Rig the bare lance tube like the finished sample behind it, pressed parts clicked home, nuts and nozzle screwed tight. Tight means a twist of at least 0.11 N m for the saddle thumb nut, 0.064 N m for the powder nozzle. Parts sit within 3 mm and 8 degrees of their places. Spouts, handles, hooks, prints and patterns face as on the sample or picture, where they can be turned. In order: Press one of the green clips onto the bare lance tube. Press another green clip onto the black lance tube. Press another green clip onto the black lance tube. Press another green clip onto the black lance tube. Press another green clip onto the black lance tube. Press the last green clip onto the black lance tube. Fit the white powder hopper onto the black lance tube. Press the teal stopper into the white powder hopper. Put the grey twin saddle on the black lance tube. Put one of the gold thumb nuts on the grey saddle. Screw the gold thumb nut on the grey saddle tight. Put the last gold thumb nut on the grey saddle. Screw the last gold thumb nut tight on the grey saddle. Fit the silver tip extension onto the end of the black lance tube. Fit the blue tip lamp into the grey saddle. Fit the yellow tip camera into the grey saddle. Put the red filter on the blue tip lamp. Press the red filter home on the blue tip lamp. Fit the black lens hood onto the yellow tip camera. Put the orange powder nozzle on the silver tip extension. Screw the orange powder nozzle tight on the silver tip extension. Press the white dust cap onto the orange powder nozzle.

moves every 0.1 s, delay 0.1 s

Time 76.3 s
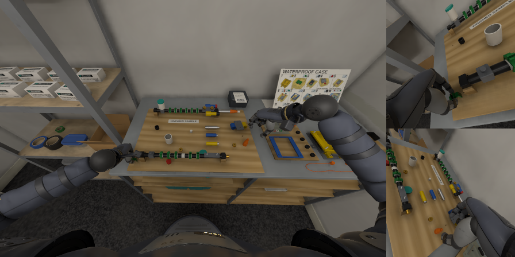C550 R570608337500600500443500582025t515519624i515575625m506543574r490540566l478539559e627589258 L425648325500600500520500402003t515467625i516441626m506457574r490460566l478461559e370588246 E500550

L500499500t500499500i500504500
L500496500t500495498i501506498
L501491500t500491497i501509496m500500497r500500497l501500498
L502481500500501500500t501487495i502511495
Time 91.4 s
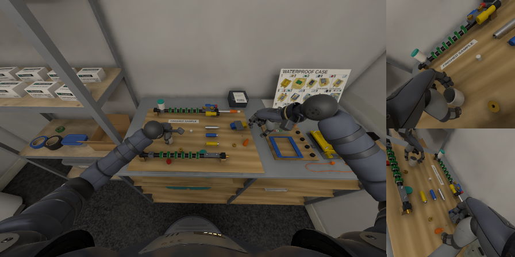C550 R570608337500600500443500582025t515519624i515575625m506543574r490540566l478539559e627589258 L467645355500600500497500400050t515486625i523420625m506420626r490460566l479461559e406613278 E500550

Lt500488500i500512500m500513500
Lt500497499i500501500m500502499
Lt500493498i500501499m500502498r500500498l500500499
Lt501488497i500502499m500503498r500500497l500500497
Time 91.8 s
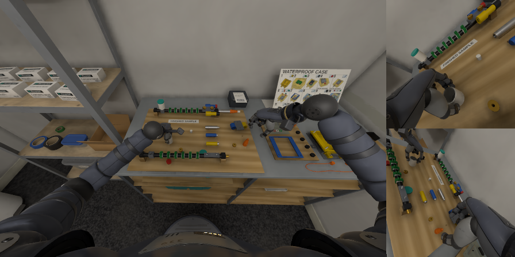C550 R570608337500600500443500582025t515519624i515575625m506543574r490540566l478539559e627589258 L467645355500600500497500400036t515479625i524428626m506428626r490460566l479461559e406613278 E500550

Lt501489498i500504499l501500497
L500499500t501490498i499506499m500506498r500500497
L500496500r500500497l501499498
L500491500l500500498
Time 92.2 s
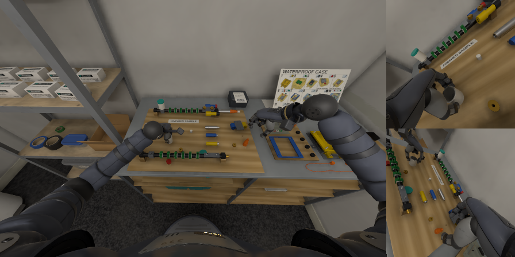C550 R570608337500600500443500582025t515519624i515575625m506543574r490540566l478539559e627589258 L467644355500600500497500400034t515477624i524428625m506428625r490460562l479461556e406613278 E500550

L498484497500502500500m500506499r500500497l500500498e493493504
L494478492500504500500r500500497l500500498
L488476483500506500500
L483476474500509500500r500499498l500499498
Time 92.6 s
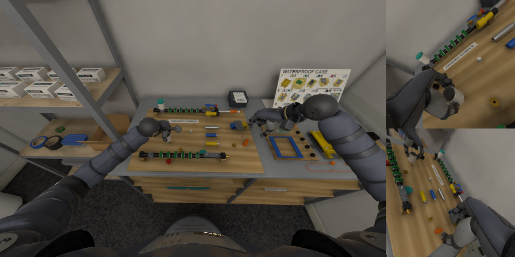C550 R570608337500600500443500582025t515519624i515575625m506543574r490540566l478539559e627589258 L465637352500600500493500400034t515477624i523428625m506428625r491460559l479460554e403610278 E500550

L479478468500512500500
L476481466500513500500
L475487465499513500500r499499499l500499499
L477492467499512500500
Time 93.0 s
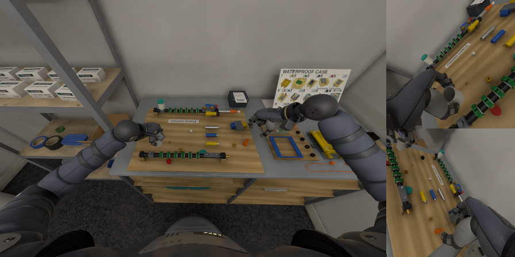C550 R570608337500600500443500582025t515519624i515575625m506543574r490540566l478539559e627589258 L456628339500600501476501403034t515477624i523428625m506428625r491459558l479459552e389604270 E500550

L483496475500510500500
L489498484500507500500r500499499
L495500492
hold
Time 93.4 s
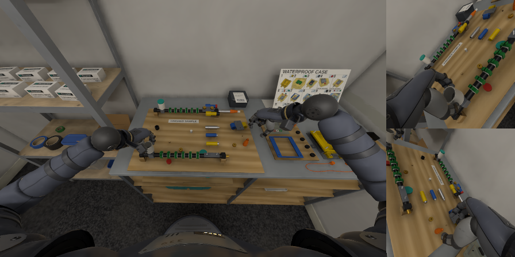C550 R570608337500600500443500582025t515519624i515575625m506543574r490540566l478539559e627589258 L449626329500600501464501407034t515477624i523428625m506428625r490458556l478458551e377594259 E500550

hold
hold
L499501500
L499503500500500499500
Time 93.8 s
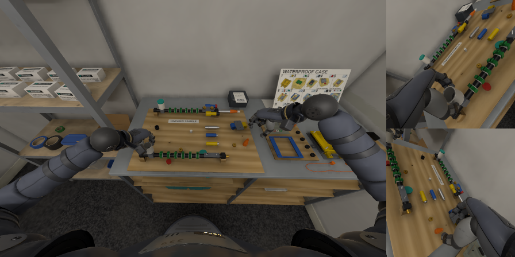C550 R570608337500600500443500582025t515519624i515575625m506543574r490540566l478539559e627589258 L449627329500600501464500407034t515477624i523428625m506428625r490458556l478458551e377594258 E500550

L499507500
L499509500
L499508500
L500506500501500499500
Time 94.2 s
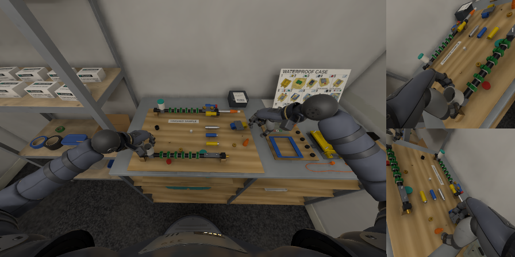C550 R570608337500600500443500582025t515519624i515575625m506543574r490540566l478539559e627589258 L449630329500600500464501407034t515477624i523428625m506428625r490458556l478458551e376595257 E500550

hold
L500501500500500500500
hold
hold
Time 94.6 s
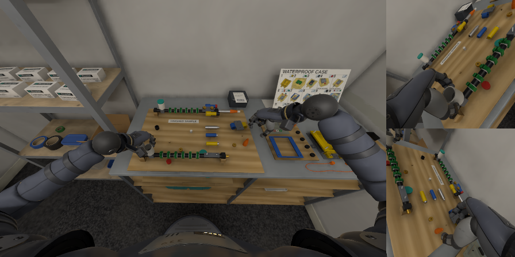C550 R570608337500600500443500582025t515519624i515575625m506543574r490540566l478539559e627589258 L449631329501600501464501407034t515477624i523428625m506428625r490458556l478458551e376595256 E500550

L499501500t501477494i499511498m499511497r500499501l500500501
L499502500501500501500t504460484i498520494m499520492
L499505500t506450474i497526491m499525488
L499507500m499525488r500500499l501500499
L499510500499500500500t506450474i497527491m499526489
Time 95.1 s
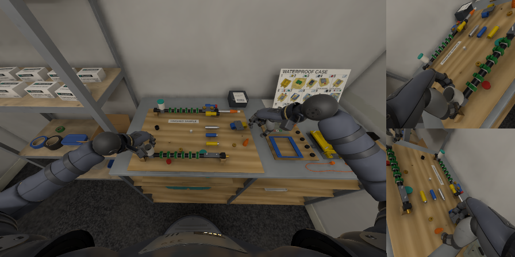C550 R570608337500600500443500582025t515519624i515575625m506543574r490540566l478539559e627589258 L449631329500600502463502407031t516475624i523429625m506429625r490457557l478458552e376595256 E500550

L498513501l500500499
L498516501t506451473i498526491
L498518501
L497518501
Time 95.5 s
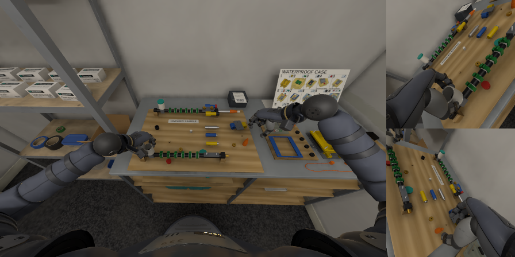C550 R570608338500600500443500582025t515519624i515575625m506543574r490540566l478539559e627589259 L449632330501600503463503407030t516475624i523430625m502430624r490458556l478458551e376595257 E500550

L497518501
hold
hold
hold
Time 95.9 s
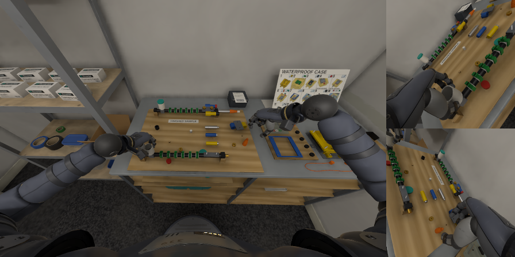C549 R570608338500600500443500582025t515519624i515575625m506543574r490540566l478539559e626589259 L449632330501600504463504407029t517474623i524430625m502430624r490458556l478458551e376596257 E500550

R492502503499497500500t500493500i500506500 L498512501t502473491i498513497m502513496
R484505503498493501500 L499508501t499500500i500500501m500501500
R473510503496489502500 L500505500t500502500i500499500m500499500
R465515502495486503500t500498500 L500502499t500502500i500497500m500497500
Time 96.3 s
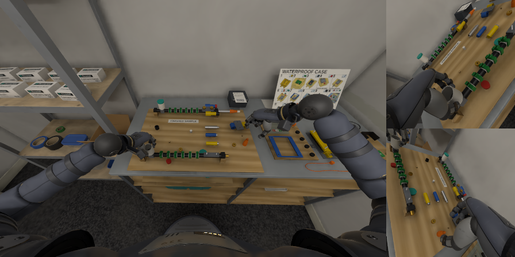C550 R565609337499600498438501578033t515514624i514580625m506543574r490540566l478539559e625590260 L449632329501600502463503407032t517477624i524429625m502429624r490458556l478458551e376596256 E500550

R460519500495484503500 L500500500t500502499i500496499m500497500
R459522499496484503500 L500498499t499509500i500492500m501492500r500501502l500501501
R459524499496485503500 L500494499t499512500i499490500m502490500r500503503l500500503
R460525499496485503500 L500489500t498509501i499494501m503493501r500502506l500501503
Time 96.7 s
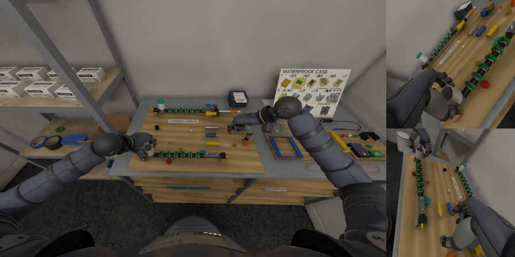C550 R548618337496599490421502561035t515512624i514581625m506543574r490540566l478539559e617597269 L449632328500600501463501407044t517482623i525423625m502423624r490458557l478459552e377596256 E500550

R461527499496485503500 L497481502t499503501i499499501m503499501r500501504l501502506
R462528499496486503500 L493473503500501500500i500501500r500500503l501501503
R462528499496486503500 L483468505500503500500r500500502l500500503
R463529499496486503500 L473467507499504500500t500499500m501500500r500500502l500500502
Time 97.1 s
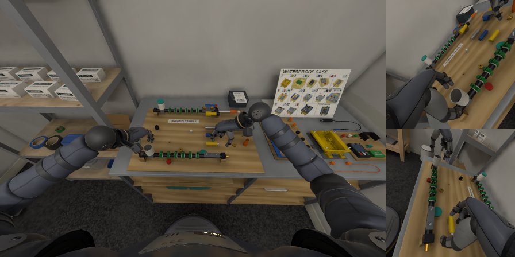C550 R531630336494598483409502542035t515512624i514581625m506543574r490540566l478539559e605604277 L447623329500600501462502407053t515488624i524420625m505420625r490460562l478460557e375592258 E500550

R465529499496487503500 L465469510499505500500r500500502
R469529499497488502500 L460472512499506500500r500500502
R478523500498491502500 L458476513500506500500r500500502l501500501
R487514500498494501500 L460481513500506500500
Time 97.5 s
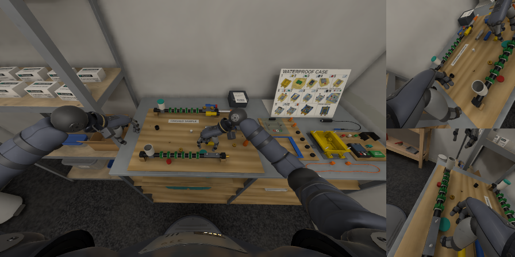C550 R516643336495597475403501523035t515512624i514581625m506543574r490540566l478539559e591610284 L429608335500600501454501411052t515487624i524420625m506420625r490460565l478461559e367575253 E500550

R494506500499497501500 L469488510499505500500
L480494506500503500500
L491498503
R501500499
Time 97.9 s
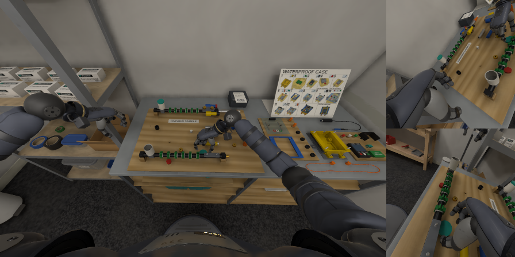C550 R514645336495596474402500520035t515512624i514581625m506543574r490540566l478539559e589610285 L419605338500600500450501414052t515487624i524419625m506420625r490460566l479461559e365570251 E500550

L500501500
hold
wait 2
R500503500
R500507500
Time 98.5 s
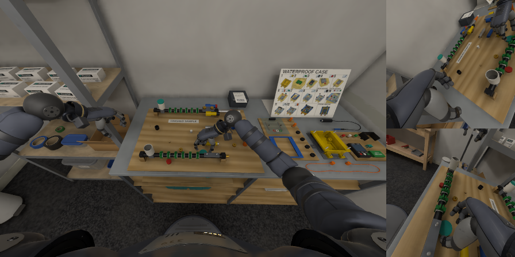C550 R515645336495597474402500520035t515512624i514581625m506543574r490540566l478539559e589610284 L419605338500600500450500413052t515487624i524419625m506420625r490460566l479461559e365570251 E500550

R500511500
R500514500
R500513499
R500509499
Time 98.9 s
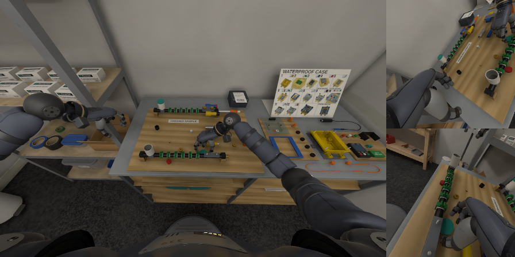C550 R515650336495596474402500520035t515512624i514581625m506543574r490540566l478539559e588612283 L419605338500600500450500413052t515487624i524419625m506420625r490460566l479461559e365570251 E500550

hold
hold
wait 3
R501500501
hold
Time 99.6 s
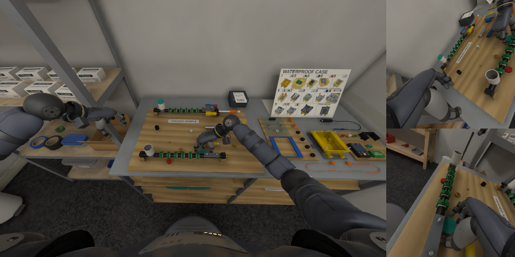C550 R515651336495596474402500520035t515512624i514581625m506543574r490540566l478539559e588612283 L419605338500600500450500413052t515487624i524419625m506420625r490460566l479461559e365570251 E500550

hold
hold
Rt500509500i500491500
Rt500513500i500488500
R500501499t500502500i500498500
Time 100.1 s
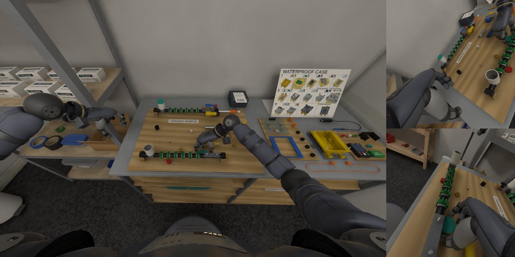C550 R515651336495597474402500520029t515516624i514577625m506543574r490540566l478539559e588612283 L419605338500600500450500413052t515487624i524419625m506420625r490460566l479461559e365570251 E500550

Rt501505499i501495499m500500499r500500499l501500499
Rt501508498i502491498m500500497r500500497l501500497
R500499500t501512498i502488498
R500495502m500500497r500500497
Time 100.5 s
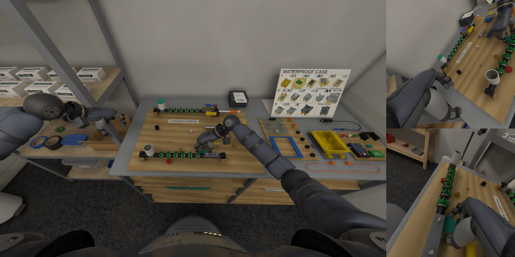C550 R515652336495596474402500520023t515521624i515573625m506543572r490540564l479539558e588612283 L419605338500600500450500413052t515487624i524419625m506420625r490460566l479461559e365570251 E500550

R500490503m500500497r500500497l501500498
R499482503t501511498m500500497l501501498
R497475502m500500497r500500497l501501498
R487471501m500500497r500501497l500500498
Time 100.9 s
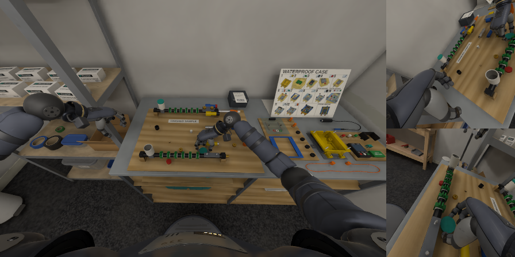C550 R514644337495597474402500520022t515521624i516572625m506543568r490540561l479540555e588610285 L419605338500600500450500413052t515487624i524419625m506420625r490460566l479461559e365570251 E500550

R476470498
R464473496m500500497r500501497l500500498
R455476494
R450479494
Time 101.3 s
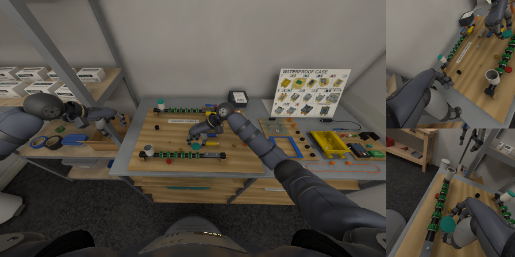C550 R502634336495597474402500520022t515521624i516573625m506544565r490541558l479540553e583608290 L419605338500600500450500413052t515487624i524419625m506420625r490460566l479461559e365570251 E500550

R449481493m500501498r499501499l500501499
R449483493
R449484493
R448486493m500501499r500502499l500501499
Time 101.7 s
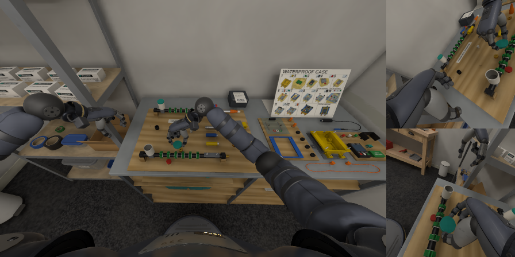C550 R477625333495596474402500520023t515521624i516573625m506545563r490542557l478541551e563605299 L419605338500600500450500413052t515487624i524419625m506420625r490460566l479461559e365570251 E500550

R448488493
R449492493e463486509
R453494494e472479512
R466498496e482479512
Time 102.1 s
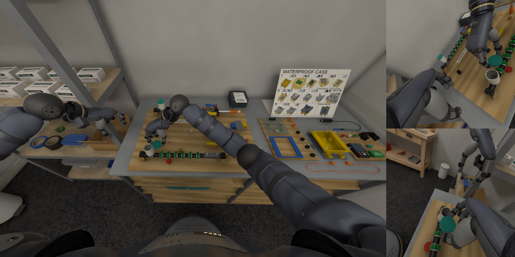C550 R455621330495596474402501520023t515521624i516573625m506545563r490543556l478542551e548598303 L419605338500600500450500413052t515487624i524419625m506420625r490460566l479461559e365570251 E500550

R479500497e491484509
R490500499e496492505
hold
R501500500
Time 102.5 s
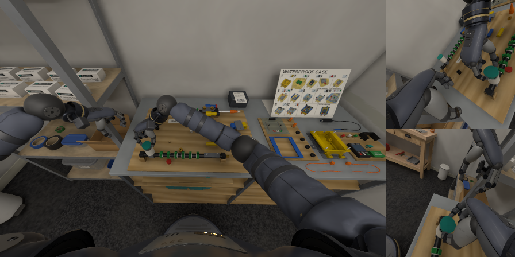C550 R449621330495597474402500520023t515521624i516573625m506545562r490543556l478542551e545594306 L419605338500600500450500413052t515487624i524419625m506420625r490460566l479461559e365570251 E500550

hold
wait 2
R500501500
R500503500e503497502
R500506500499500501500e504495504
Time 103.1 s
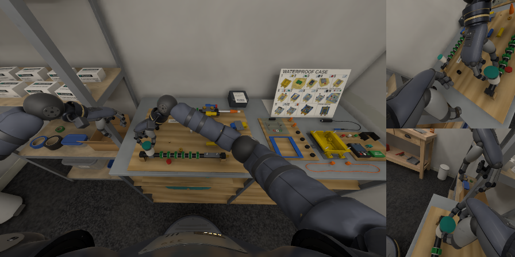C550 R449622329495596474402500520023t515521624i516573625m506545562r490543556l478542551e545594306 L419605338500600500450500413052t515487624i524419625m506420625r490460566l479461559e365570251 E500550

R501508501t502510498i500490498e504497503
R501507501e503498502
R501505500e502497502
R500502500e501497502
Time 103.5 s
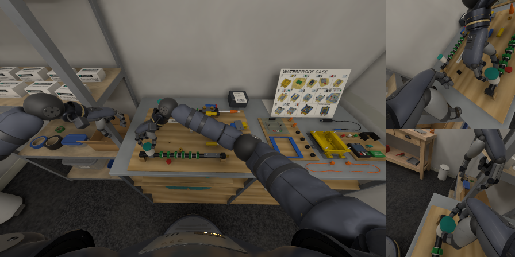C550 R449624330494596473402499520023t516521624i515573625m506545562r490543556l478542551e547593307 L419605338500600500450500413052t515487624i524419625m506420625r490460566l479461559e365570251 E500550

hold
hold
hold
R501501499501500501500t501523494i503478494m500499502r500499501l501500501
R502502499502499501500t503540484i506462484r500499502l501499502e507499501
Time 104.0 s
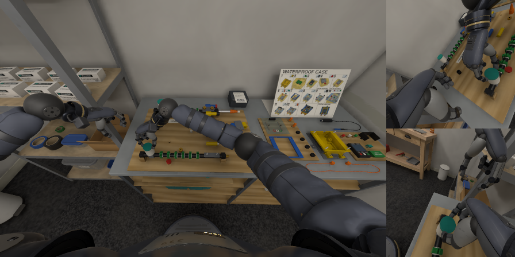C550 R449625330494596474402499520023t516521624i514572625m506545563r490543556l478542551e548592307 L419605338500600500450500413052t515487624i524419625m506420625r490460566l479461559e365570251 E500550

R502505499t505550475i509452475r500499501l500500501e507496503
R502508499500500500500i509452474m500500499e505497502
R501510499t506549476i508450473r500501499l500501499e503500500
R500513500t506546477e501504498
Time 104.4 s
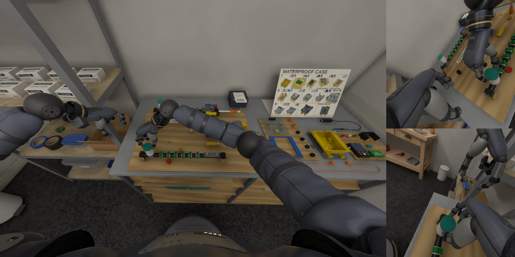C550 R450625330493597475402497520019t516525623i516574625m506544564r490542557l478541552e549591309 L419605338500600500450500413052t515487624i524419625m506420625r490460566l479461559e365570251 E500550

R499515500i509447473r500501499
R499517500t506546476i509448475
R499518500
R499518500 L498501502
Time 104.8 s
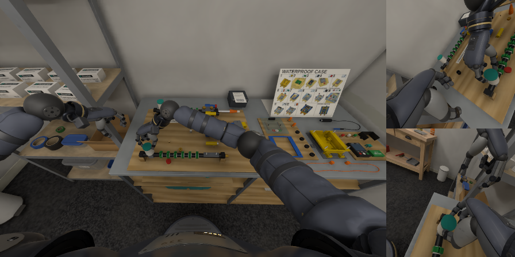C550 R449626330492597475402496519019t517526623i515575624m506544563r490543556l478542551e549591309 L419605338500600501450500413052t515487624i524419625m506420625r490460566l479461559e364570251 E500550

hold
hold
hold
R498510500
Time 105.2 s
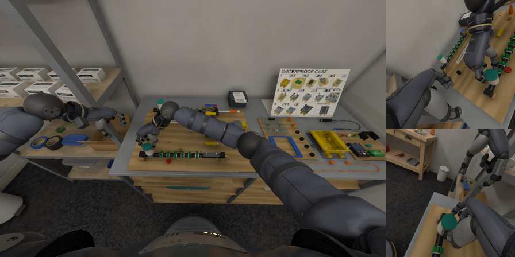C550 R450628330492597475402497519017t517528622i515575624m506544563r490543556l478542551e549592309 L419605338500600501450500413052t515487624i524419625m506420625r490460566l479461559e364570251 E500550

R498506500
R498509500
R498513500
R498515499
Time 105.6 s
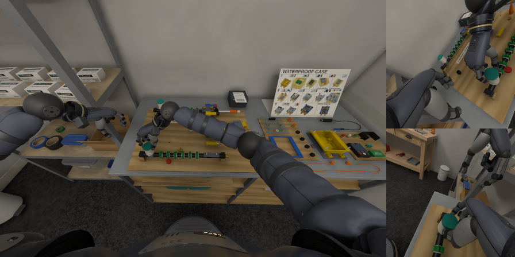C550 R450627330492597475402497519017t517528623i515575624m506544563r490543556l478542551e549592308 L419605338500600501450500413052t515487624i524419625m506420625r490460566l479461559e364570251 E500550

R498515499
R498515500
hold
hold
R498511500
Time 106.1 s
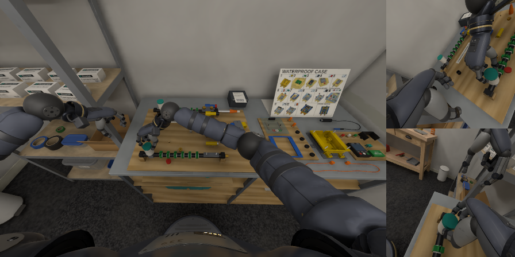C550 R449628330492597475402496519017t517528622i515575624m506544563r490543556l478542551e549592309 L419605338500600501450500413052t515487624i524419625m506420625r490460566l479461559e364570251 E500550

R498508500
R498511500
R498515500
R498517499
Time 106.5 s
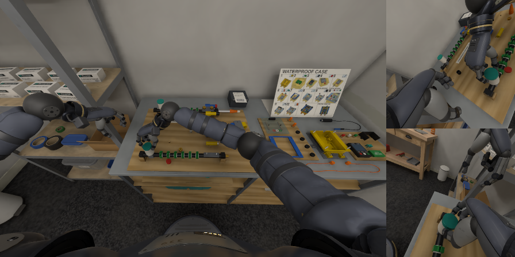C550 R450628330492597475402497519017t518528622i515575624m506544563r490543556l478542551e549592308 L419605338500600501450500413052t515487624i524419625m506420625r490460566l479461559e364570251 E500550

R498518499
hold
R498515500
hold
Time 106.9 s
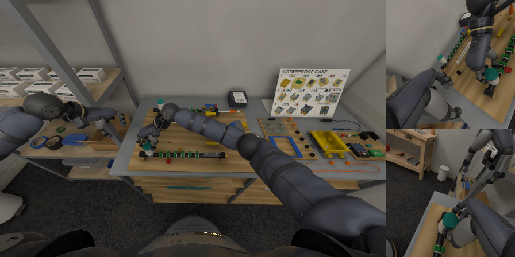C550 R450629330492597475402497519017t517528622i515575624m506544563r490543556l478542551e549592308 L419605338500600501450500413052t515487624i524419625m506420625r490460566l479461559e364570251 E500550

hold
R498510500t502524491i504471492
R499507500t501500500i500499500
R499505501t500499500i500502500
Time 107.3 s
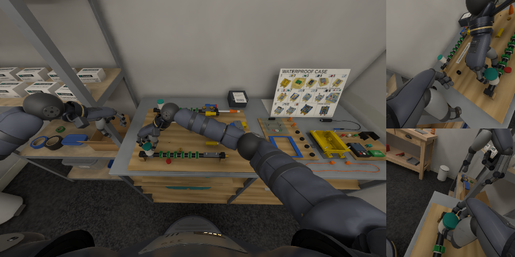C550 R450629330492597475402497519018t518527623i516575624m506544563r490543556l478542551e549592308 L419605338500600500450500413052t515487624i524419625m506420625r490460566l479461559e364570251 E500550

R500502500t499498500i499503500
R499500500t499498500i499504500e501495502
R498499500t499489501i500508501m500499503r500499502l500499501e501493503
R498499500t499486501m500500506r500498505l501498505e501493503
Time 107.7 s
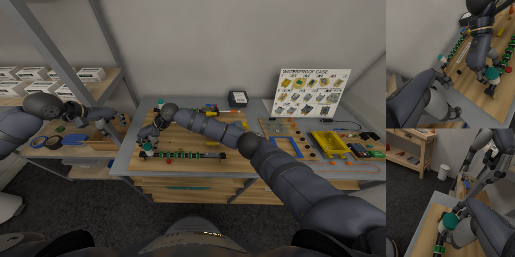C550 R450629330493597475402498520026t517522623i515580624m506544563r490543556l478542551e550591308 L419605338500600500450500413052t515487624i524419625m506420625r490460566l479461559e365570251 E500550

R498499500t498488501i500503501m500498507r500499504l500499503e501494503
R499498500t499495501i500498501m500500506r500497504l501499506e501495502
R500496500m500500505r500498504l500499504
R500491500m500501504
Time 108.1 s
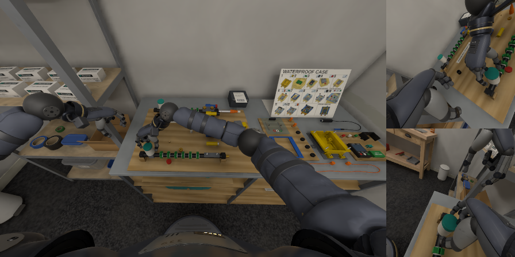C550 R449629330493597475402498520038t516511624i515583625m506543571r490540561l478540556e550589309 L419605338500600500450500413052t515487624i524419625m506420625r490460566l479461559e365570251 E500550

R500488500t499501500
R500487500r500500502l501500501
R500487500
R500490500
